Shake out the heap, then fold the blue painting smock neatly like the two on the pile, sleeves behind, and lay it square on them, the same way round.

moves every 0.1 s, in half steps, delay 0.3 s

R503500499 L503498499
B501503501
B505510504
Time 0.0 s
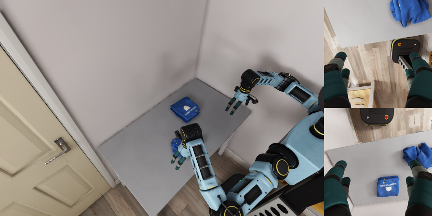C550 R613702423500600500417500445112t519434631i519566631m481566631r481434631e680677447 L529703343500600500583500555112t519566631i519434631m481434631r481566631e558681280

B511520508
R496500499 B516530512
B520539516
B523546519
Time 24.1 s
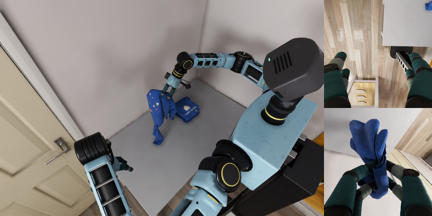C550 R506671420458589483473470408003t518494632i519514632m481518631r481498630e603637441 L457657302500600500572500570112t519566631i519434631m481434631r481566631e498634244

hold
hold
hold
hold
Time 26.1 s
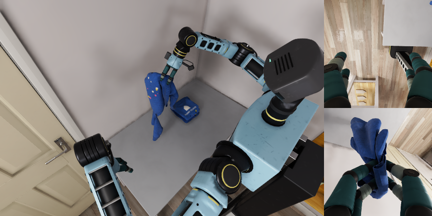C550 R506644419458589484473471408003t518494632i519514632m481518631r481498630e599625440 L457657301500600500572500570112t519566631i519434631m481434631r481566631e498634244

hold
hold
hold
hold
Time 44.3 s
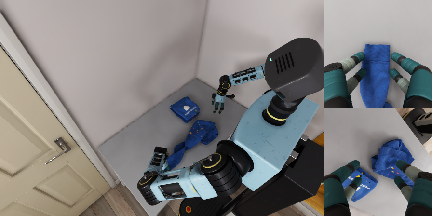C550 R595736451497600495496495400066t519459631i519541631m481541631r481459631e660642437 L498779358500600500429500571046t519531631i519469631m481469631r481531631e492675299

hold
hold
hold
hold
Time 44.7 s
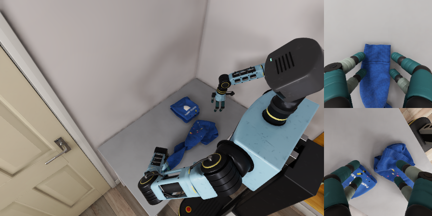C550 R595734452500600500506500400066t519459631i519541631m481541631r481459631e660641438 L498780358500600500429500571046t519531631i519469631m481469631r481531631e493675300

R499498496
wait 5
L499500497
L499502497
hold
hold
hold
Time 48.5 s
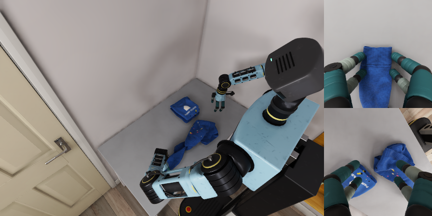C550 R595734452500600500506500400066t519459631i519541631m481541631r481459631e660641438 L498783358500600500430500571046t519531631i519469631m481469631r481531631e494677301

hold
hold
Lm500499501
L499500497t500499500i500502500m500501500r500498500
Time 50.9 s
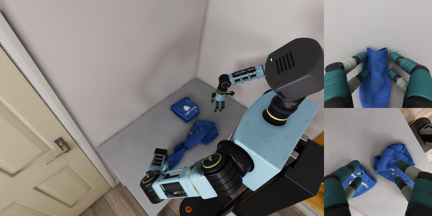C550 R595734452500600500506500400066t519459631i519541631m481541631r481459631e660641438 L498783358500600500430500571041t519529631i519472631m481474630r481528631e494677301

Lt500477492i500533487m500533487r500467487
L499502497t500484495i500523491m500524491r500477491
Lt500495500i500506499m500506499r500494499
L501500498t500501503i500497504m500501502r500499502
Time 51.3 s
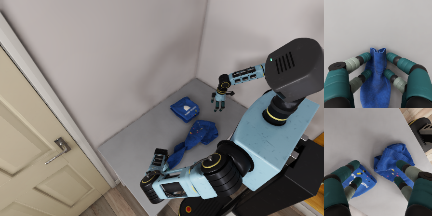C550 R595734452500600500506500400066t519459631i519541631m481541631r481459631e660641438 L498783358500600500430500571017t519518629i519485628m481486628r481515628e494677301

L501502498t500502502i500496503m500499502r500501502
Lt500502502i500496503m500499502r500502502
L501504498i500496502m500498502
Lt500502501i500496502m500497502r500502501
Lt500502501m500496502r500502501
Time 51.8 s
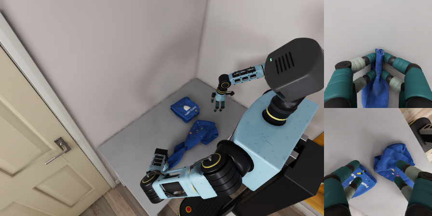C550 R595734452500600500506500400066t519459631i519541631m481541631r481459631e660641438 L498784358500600500430500571005t519513629i519491627m481491628r481510628e494677301

L501504498
L501502498t500504501i500496501m500494502r500504501
Lt500506502i500493502m500490503r500507502
Lt500508502i500491502m500488503r500509502
Li500492501m500489502
Lt500506501i500493501m500489502r500507501
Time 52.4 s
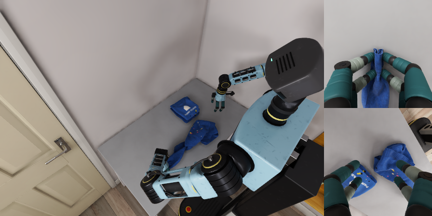C550 R595734452500600500506500400066t519459631i519541631m481541631r481459631e660641438 L498783358500600500430500571010t519514630i519487629m481490628r481513629e494677301

Lt500505501i500494501m500490503r500506501
L499502496m500491503
Lt500501500i500499500m500496502r500501500
Lt500494498i500508498m500504499r500492498
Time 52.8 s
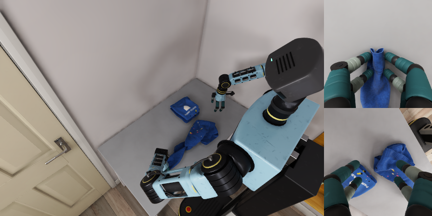C550 R595734452500600500506500400066t519459631i519541631m481541631r481459631e660641438 L498783358500600500430500571024t519520631i519480631m481482630r481519631e494677301

Lt500489496i500515495m500511496r500484495
Lt500486496i500520493m500517494r500480493
Lt500489496i500517493m500516494r500483493
Lt500492498i500512496m500512496r500488496
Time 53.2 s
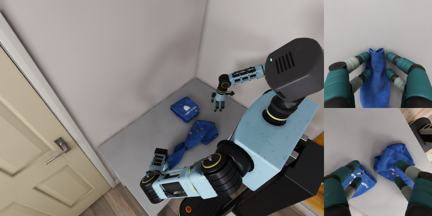C550 R595734452500600500506500400066t519459631i519541631m481541631r481459631e660641438 L498783358500600500430500571027t519521631i519478631m481481630r481522631e494677301

L501502498t500497500i500505499m500507499r500493499
Lt500499501i500502501m500503500r500497500
L501504498t500500501i500500501m500501500r500499500
Lt500500501i500499501m500500501r500500501
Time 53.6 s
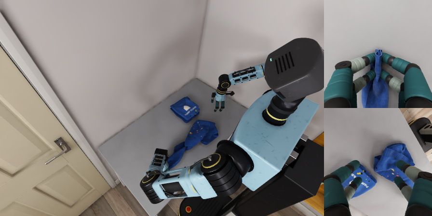C550 R595734452500600500506500400066t519459631i519541631m481541631r481459631e660641438 L498784358500600500430500571002t519510628i519492627m481490628r481509628e494677301

Lt500501501i500498501m500499501r500501501
Li500497501m500498502r500501501
L501502498r500501501
Lt500503501i500497501m500497502r500503501
Lt500502501i500498501m500496502r500502501
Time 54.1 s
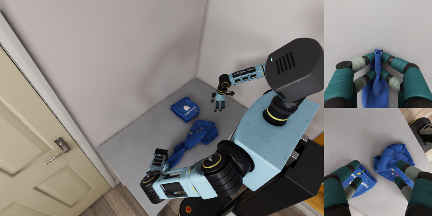C550 R595734452500600500506500400066t519459631i519541631m481541631r481459631e660641438 L498783358500600500430500571005t519511630i519490629m481490628r481510629e494677301

Lt500503502m500495503r500504502
Lt500502501i500498501r500502501
Lt500496499i500507498m500505499r500493498
Lt500490496i500516494m500513495r500484493
L501502498t500488495i500518492m500515493r500482492
Lt500489495i500517492m500517492r500481491
Li500517491r500481490
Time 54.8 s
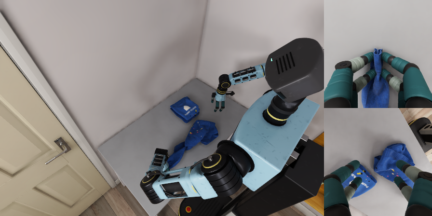C550 R595734452500600500506500400066t519459631i519541631m481541631r481459631e660641438 L498783358500600500430500571005t519511630i519490630m481491629r481510630e494677301

Lt500486493i500522488m500522488r500477487
L501504498t500482491i500526484m500526485r500473483
Lt500482490i500527483m500527484r500472482
L501502498
hold
hold
L499504497
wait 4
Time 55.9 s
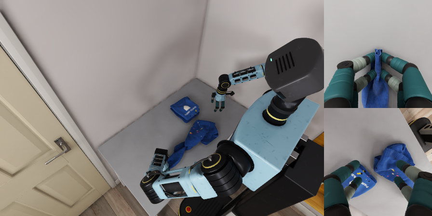C550 R595734452500600500506500400066t519459631i519541631m481541631r481459631e660641438 L498783358500600500430500571001t519509629i519492629m481492629r481509630e494677301

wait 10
L501498498
hold
L502492501501502503500
L504484501
L506474502501504504500
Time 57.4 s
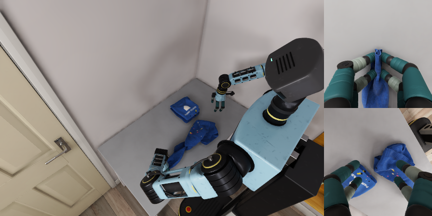C550 R595734452500600500506500400066t519459631i519541631m481541631r481459631e660641438 L498783358500600500430500571001t519509629i519492629m481492629r481509630e494677301

L508466503501504504500
L509458505501506504500
L508452507502508505500
L510442512502510507500
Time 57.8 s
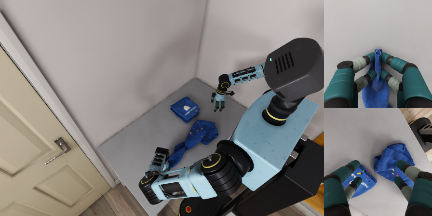C550 R595734452500600500506500400066t519459631i519541631m481541631r481459631e660641438 L499780358498600500431499572001t519509629i519492629m481492629r481509630e493676300

L512434515501510509500
L514428515501510509500r500471482
L513424517501510509500
L515422518502514511500
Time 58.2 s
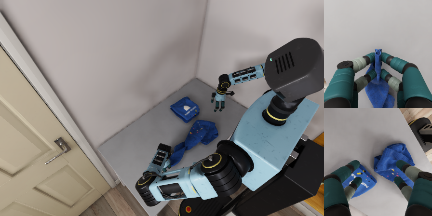C550 R595734452500600500506500400066t519459631i519541631m481541631r481459631e660641438 L500772360495600501435495576001t519509629i519492629m481492629r481509630e491673298

L514420520503516514500
L515418522505520517500
L517416525504524518500
L517414529505528523500e485474524
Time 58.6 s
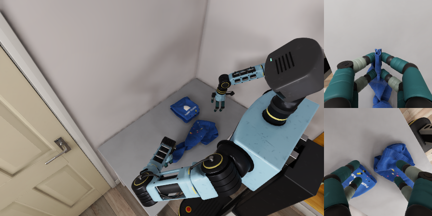C550 R595734452500600500506500400066t519459631i519541631m481541631r481459631e660641438 L502759364489599503440491580001t519509629i519492629m481492629r481509630e488669297

L518414534505528523500
L516412538505528523500
L516410540505528523500
L516408540504530525500
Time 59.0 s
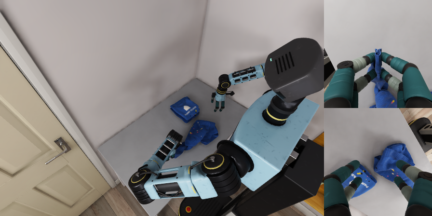C550 R595734452500600500506500400066t519459631i519541631m481541631r481459631e660641438 L505745368478597509454482587001t519509630i519492629m481492629r481509630e485666298

L516406540506530525500
L514406539506528525500
L514406539505528523500
L512406538505528523500
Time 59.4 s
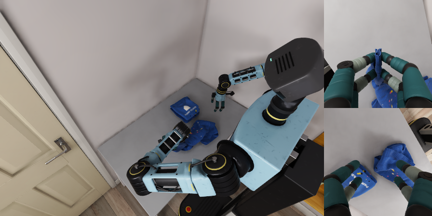C550 R595734452500600500506500400066t519459631i519541631m481541631r481459631e660641438 L507730375467593516472474592001t519509630i519492629m481492629r481509630e483662304

L512404538505528523500
L511402536506528524500
L510402531506528524500e493452536
L510402527506526524500e488434534
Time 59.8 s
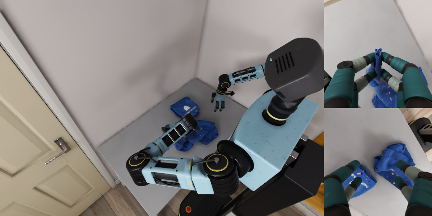C550 R595734452500600500506500400066t519459631i519541631m481541631r481459631e660641438 L509713383458587525491469595001t519509630i519492629m481492629r481509630e482657311

L506402524505526521500e492426533
L506402524503524520500
L506400524504522518500e496428524
L507400522504522518500e497422520
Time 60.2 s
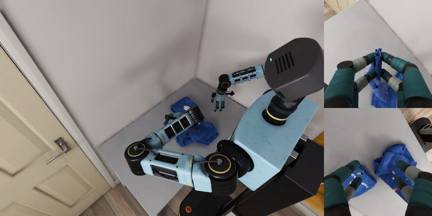C550 R595734452500600500506500400066t519459631i519541631m481541631r481459631e660641438 L511697389452580535511466593001t519509630i519492629m481493629r481509630e481649317

L505398521506522519500e499426515
Re497502501 L505398521504522518500e501434509
L505398521504522518500e501440504
L506398519504522518500
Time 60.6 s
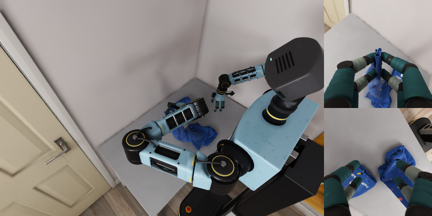C550 R595734452500600500506500400066t519459631i519541631m481541631r481459631e660641438 L511680393448574544527466590001t519509630i519493629m481493629r481510630e480637321

L506396519506522519500
L506394519506522519500
L506394519506522519500
L504394518504522518500
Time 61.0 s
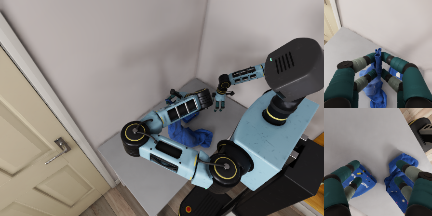C550 R595734452500600500506500400066t519459631i519541631m481541631r481459631e660641438 L512663398447567552542467585001t519509630i519493628m481493629r481510630e481626323

L504394518504522518500
L503394516506522519500
L503392516506522519500
L503390516506522519500
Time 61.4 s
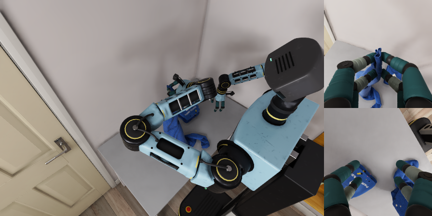C550 R595734452500600500506500400066t519459631i519541631m481541631r481459631e660641438 L513645402447560560556470578000t520509630i519493628m481493629r481510630e482617322

L503390514506524519500
L503390514506524519500r500470481
L502390511506522519500
L502388511506522519500
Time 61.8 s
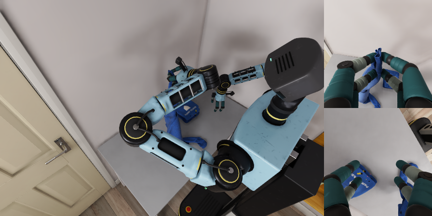C550 R595734452500600500506500400066t519459631i519541631m481541631r481459631e660641438 L514627405449553568568475569000t520509630i519493628m481493629r481510630e483610320

L500388511506522519500
L500388511506524519500
L501388509506524519500
L499386508506522519500
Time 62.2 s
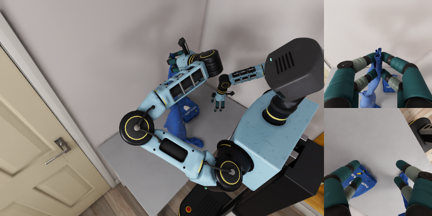C550 R595734452500600500506500400066t519459631i519541631m481541631r481459631e660641438 L514608408454545576579482559000t520509630i519493628m481493629r481510631e484604318

L500388506507522517500
L500394506505520517500
L499404504505518515500
L499418502505516515500
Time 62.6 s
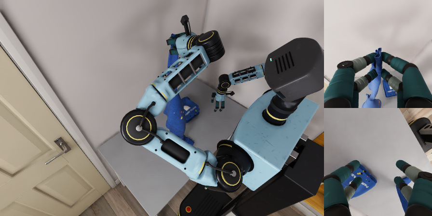C550 R595734452500600500506500400066t519459631i519541631m481541631r481459631e660641438 L514589411460539583587489548000t520509630i519493628m481493629r481510631e486599316

L498428499504514512500
L498442499505512510500
L499452497504510508500
L501466498
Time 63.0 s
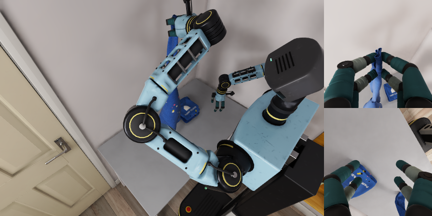C550 R595734452500600500506500400066t519459631i519541631m481541631r481459631e660641438 L515573413465534587592496538000t520509630i519493628m481493629r481510631e489594316

L499478496501504503500
L499488496501502503500
L499494496
hold
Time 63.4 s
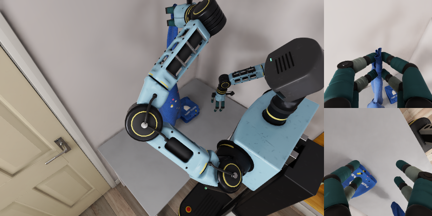C550 R595734452500600500506500400066t519459631i519541631m481541631r481459631e660641438 L514566413469532590594499533000t520509630i519493628m481493629r481510631e490592317

hold
hold
hold
hold
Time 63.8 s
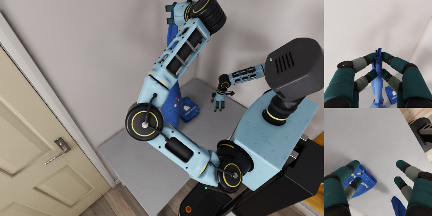C550 R595734452500600500506500400066t519459631i519541631m481541631r481459631e660641438 L514565413469531590595500533000t520509630i519493628m481493629r481510631e490592317

L501500492
hold
hold
hold
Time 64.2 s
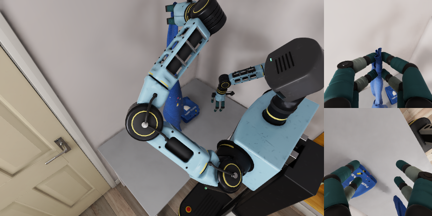C550 R595734452500600500506500400066t519459631i519541631m481541631r481459631e660641438 L514565413469531590595500533000t520509630i519493628m481493629r481510631e490592317

L499498496
hold
hold
hold
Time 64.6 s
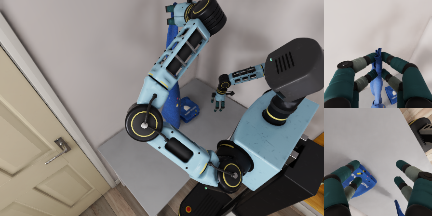C550 R595734452500600500506500400066t519459631i519541631m481541631r481459631e660641438 L514565413469531590595500533000t520509630i519493628m481493629r481510631e490592316

hold
hold
hold
hold
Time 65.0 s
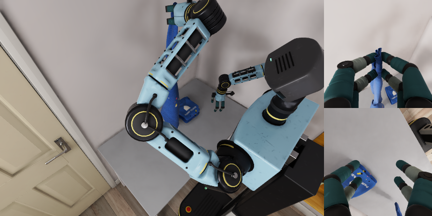C550 R595734452500600500506500400066t519459631i519541631m481541631r481459631e660641438 L514565413469531590595500533000t520509630i519493628m481493629r481510631e490592316

hold
hold
hold
hold
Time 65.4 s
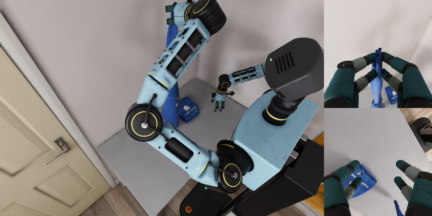C550 R595734452500600500506500400066t519459631i519541631m481541631r481459631e660641438 L514565413469531590595500533000t520509630i519493628m481493629r481510631e490592316

hold
hold
hold
hold
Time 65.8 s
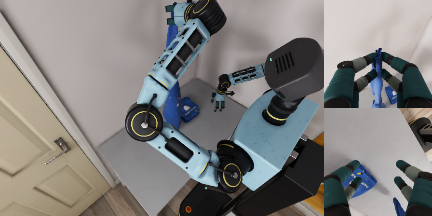C550 R595734452500600500506500400066t519459631i519541631m481541631r481459631e660641438 L514565413469531590595500533000t520509630i519493628m481493629r481510631e490592316

hold
hold
hold
hold
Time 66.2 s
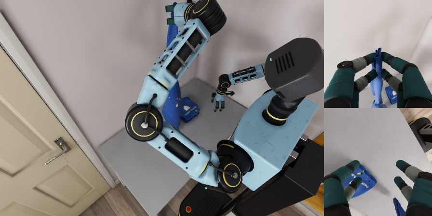C550 R595734452500600500506500400066t519459631i519541631m481541631r481459631e660641438 L514565413469531590595500533000t520509630i519493628m481493629r481510631e490592316

hold
hold
hold
hold
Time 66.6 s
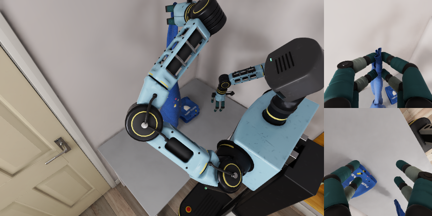C550 R595734452500600500506500400066t519459631i519541631m481541631r481459631e660641438 L514565413469531590595500533000t520509630i519493628m481493629r481510631e490592316

hold
hold
hold
hold
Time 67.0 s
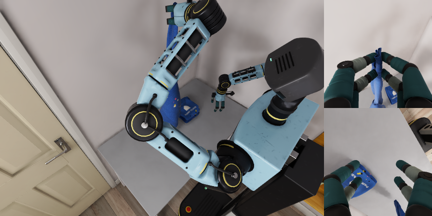C550 R595734452500600500506500400066t519459631i519541631m481541631r481459631e660641438 L514565413469531590595500533000t520509630i519493628m481493629r481510631e490592316

hold
hold
hold
hold
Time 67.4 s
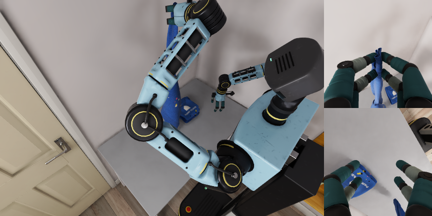C550 R595734452500600500506500400066t519459631i519541631m481541631r481459631e660641438 L514565413469531590595500533000t520509630i519493628m481493629r481510631e490592316

hold
hold
hold
hold
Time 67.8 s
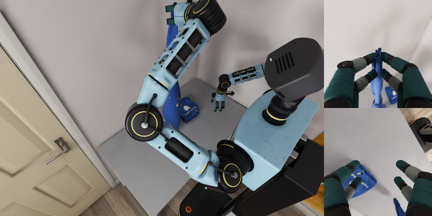C550 R595734452500600500506500400066t519459631i519541631m481541631r481459631e660641438 L514565413469531590595500533000t520509630i519493628m481493629r481510631e490592316

hold
hold
hold
hold
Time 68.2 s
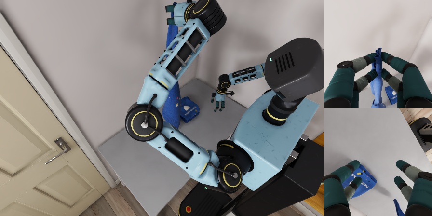C550 R595734452500600500506500400066t519459631i519541631m481541631r481459631e660641438 L514565413469531590595500533000t520509630i519493628m481493629r481510631e490592316

hold
hold
hold
hold
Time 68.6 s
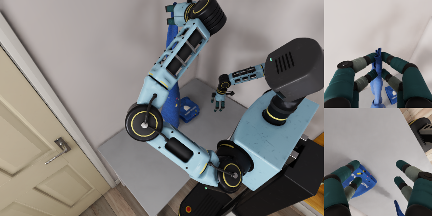C550 R595734452500600500506500400066t519459631i519541631m481541631r481459631e660641438 L514565413469531590595500533000t520509630i519493628m481493629r481510631e490592316

hold
hold
hold
hold
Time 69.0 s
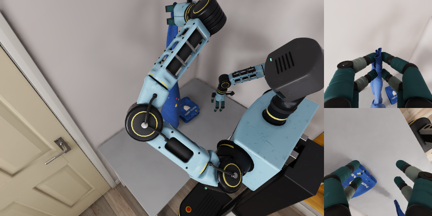C550 R595734452500600500506500400066t519459631i519541631m481541631r481459631e660641438 L514565413469531590595500533000t520509630i519493628m481493629r481510631e490592316

hold
hold
hold
hold
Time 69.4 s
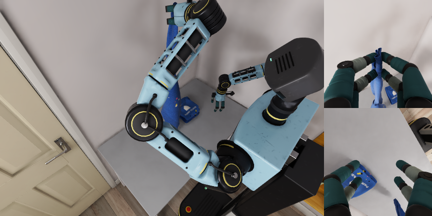C550 R595734452500600500506500400066t519459631i519541631m481541631r481459631e660641438 L514565413469531590595500533000t520509630i519493628m481493629r481510631e490592316

hold
Rt500505500i500494500m500495500r500505500 L506498496500502500500
L511498498
R501498496500498500500r500505500 L522498499500506500500
Rt500504500i500496500m500495500r500505500 L534496500500508500500
